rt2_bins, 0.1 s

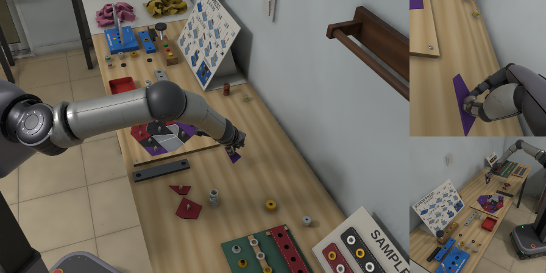R 523 -409 61, 1 0 -100, 100 -3 1, 2, tips 12 30 105, 13 51 106, 5 37 57, -8 35 50. Base. Camera -320 -830 1002, 62 39 -68, 52 -85 -1

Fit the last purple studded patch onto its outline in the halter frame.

0 127 145 128 128 128 102 254 128 128 128 128 128 128 128 128 128 128 128 129 128 128 128
